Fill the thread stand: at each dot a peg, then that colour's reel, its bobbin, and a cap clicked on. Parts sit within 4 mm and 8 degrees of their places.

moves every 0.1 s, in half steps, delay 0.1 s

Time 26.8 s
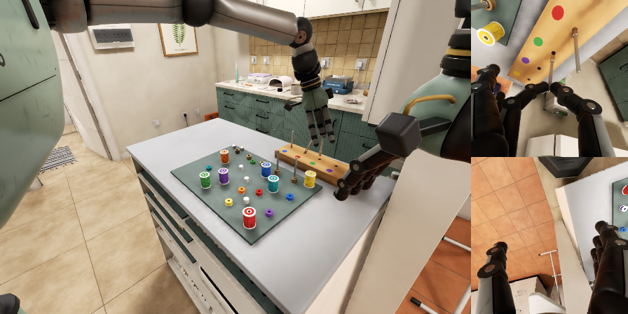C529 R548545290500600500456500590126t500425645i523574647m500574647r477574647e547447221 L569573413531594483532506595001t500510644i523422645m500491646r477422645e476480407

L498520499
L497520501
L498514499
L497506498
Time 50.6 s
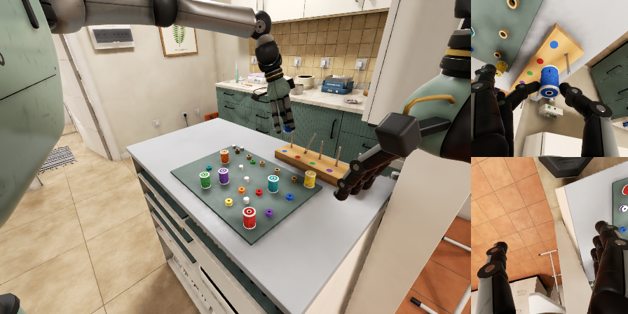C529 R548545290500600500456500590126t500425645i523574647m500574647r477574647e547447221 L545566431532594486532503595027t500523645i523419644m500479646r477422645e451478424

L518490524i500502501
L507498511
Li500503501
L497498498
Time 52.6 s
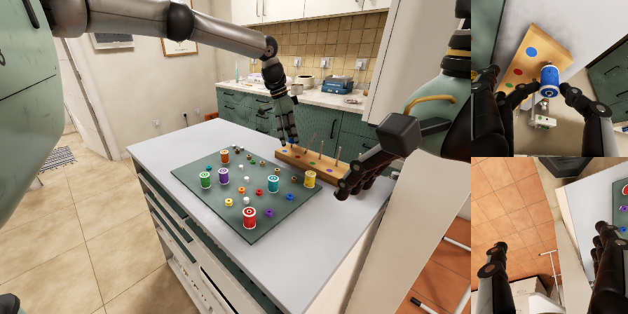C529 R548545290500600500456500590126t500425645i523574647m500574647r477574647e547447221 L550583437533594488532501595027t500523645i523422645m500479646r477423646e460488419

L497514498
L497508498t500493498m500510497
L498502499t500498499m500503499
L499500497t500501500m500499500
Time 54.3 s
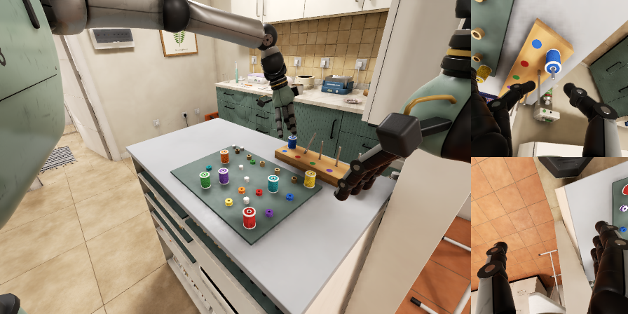C529 R548545290500600500456500590126t500425645i523574647m500574647r477574647e547447221 L549573434532594487536500593042t500531645i523399630m500471646r477399631e456481422

L451500405499510502500
L450514402499510502500
L451516401500510500500
L453516402500510500500e477506508
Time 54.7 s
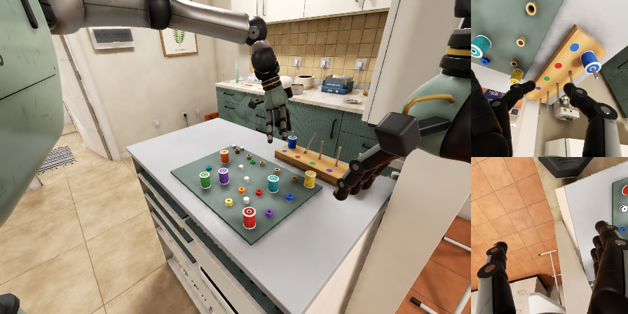C529 R548545290500600500456500590126t500425645i523574647m500574647r477574647e547447221 L540571417531594486542500591042t500531645i523397629m500471646r477398629e445480426

L449518400499510502500e487504506
L449518400497510501500e491506504
L451518401498510499500e495510501
L448520401500510500500
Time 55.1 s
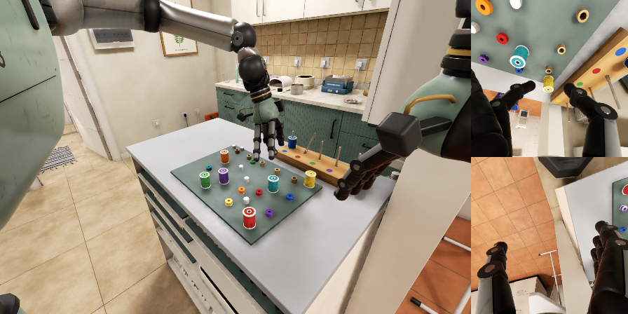C529 R548545290500600500456500590126t500425645i523574647m500574647r477574647e547447221 L528575394530594483549500587042t500531645i523397629m500471646r477398629e440481428

L450518402499508502500
L453516402499508502500
L451518401500510500500
L450520402500510500500
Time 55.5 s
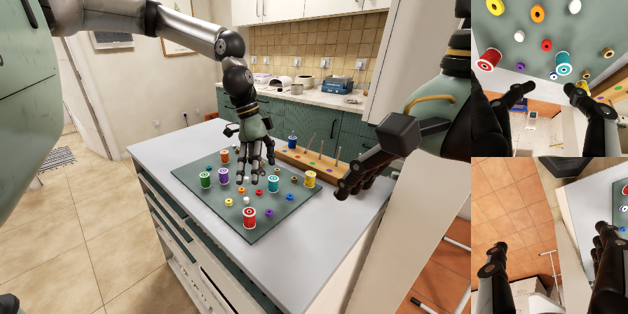C529 R548545290500600500456500590126t500425645i523574647m500574647r477574647e547447221 L518579375529594481554500584042t500531645i523397629m500471646r477398629e441484428

L451522405500510500500
L458522416498510499500e537520484
L467522433498508499500
L477522455499506502500
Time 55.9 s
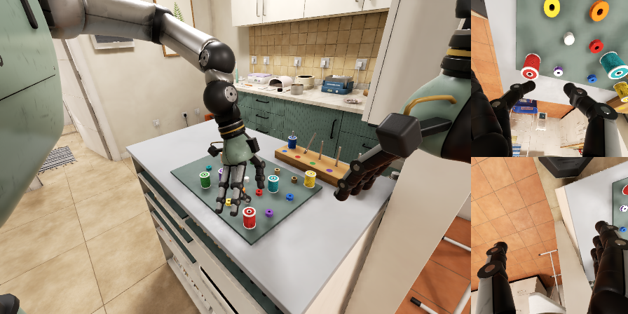C529 R548545290500600500456500590126t500425645i523574647m500574647r477574647e547447221 L507584353528594479561500580042t500531645i523397629m500471646r477398629e448489425

L485518473
hold
hold
hold
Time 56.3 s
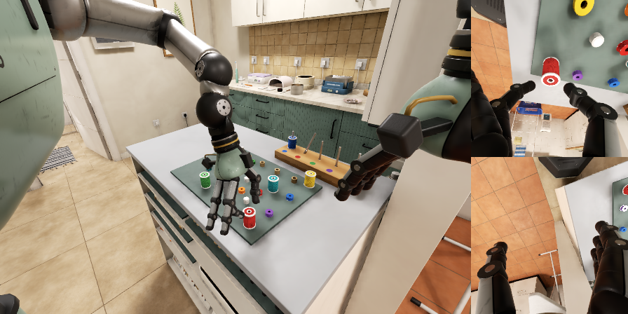C529 R548545290500600500456500590126t500425645i523574647m500574647r477574647e547447221 L504588346526594478563501578042t500531645i523397629m500471646r477398629e452492423

L497514501
L499526502t500499500m500501500
L500526500t500495500m500505500
L498518499t500492500m500508500
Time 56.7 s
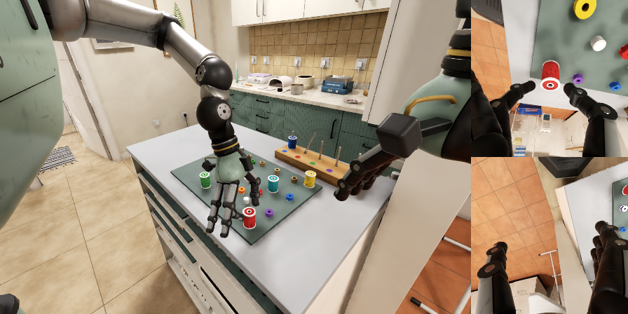C529 R548545290500600500456500590126t500425645i523574647m500574647r477574647e547447221 L504591346526594478563501578042t500531645i523397629m500471646r477398629e451494423

L498510499t500489500m500511500
L498504499t500499500m500502500
Lt500496499i500501501m500507498r500502502
Lt500493498i500505504m500512496r500506505
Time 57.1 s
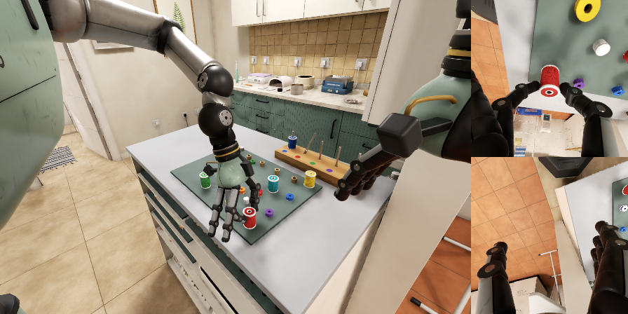C529 R548545290500600500456500590126t500425645i523574647m500574647r477574647e547447221 L504594346526594478563501578028t500524645i523397629m500478647r477398629e451496423

Lt500490497i500508506m500514495
Lt500490497r500506505
L498496499t500490497i500506505m500513496r500506505
L499486502i500507504r500506505
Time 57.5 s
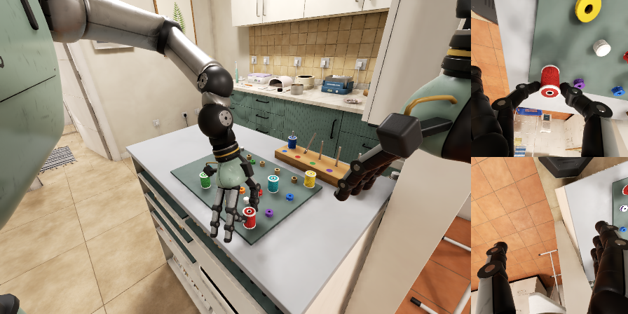C529 R548545290500600500456500590126t500425645i523574647m500574647r477574647e547447221 L504594346526594478563501578026t500523645i523405635m500480646r477403634e451496423

L503472506i500507504r500507505
L517466526500496500500i500507504
L532466548500492500500i500507504m500514495
L545466567500490500500e482466511
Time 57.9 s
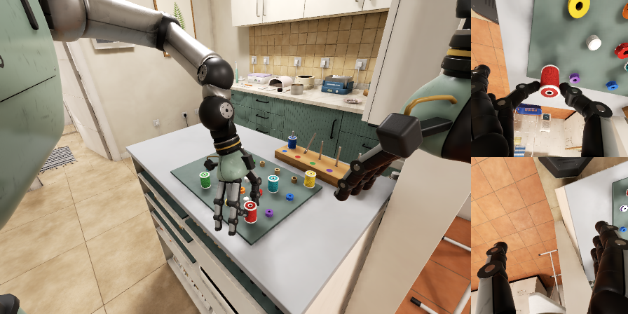C529 R548545290500600500456500590126t500425645i523574647m500574647r477574647e547447221 L505589349526594478562501579026t500523645i523412640m500479646r477410639e450493424

L552468578500490500500i500507504r500502501e482468511
L556468583500490500500i500506503e486470508
L555468582500490500500r500502501
L556466580500490500500r500503502
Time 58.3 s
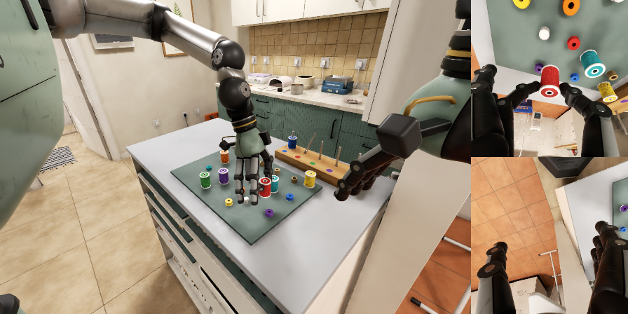C529 R548545290500600500456500590126t500425645i523574647m500574647r477574647e547447221 L515584363528594480557501582026t500523645i523419643m500479646r477412641e446486426

L557468581500490500500
L556468580500490500500
L556468580500488500500
L556468580500488500500r500500499
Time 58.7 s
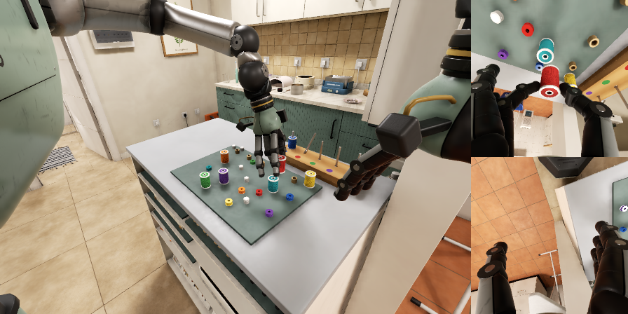C529 R548545290500600500456500590126t500425645i523574647m500574647r477574647e547447221 L530576383529594482549502587026t500523645i523422645m500479646r477415642e446483426

L556468583500490500500e528480491
L556466583500490500500r500500499
L557468581500490500500r500504502
L554470579500490500500r500506503
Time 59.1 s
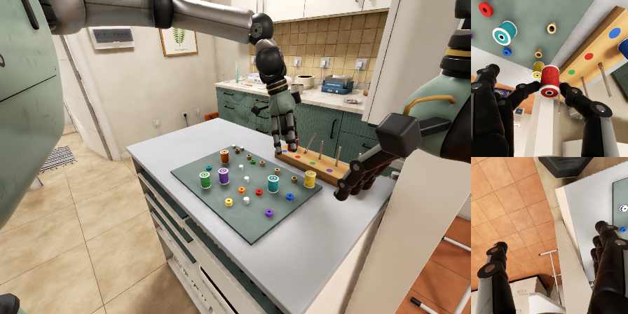C529 R548545290500600500456500590126t500425645i523574647m500574647r477574647e547447221 L541570399530594483543503590026t500523645i523422645m500479646r477416642e450479424

L552472578501490498500
L549474572501488498500
L541480561500490500500
L529490542500494500500
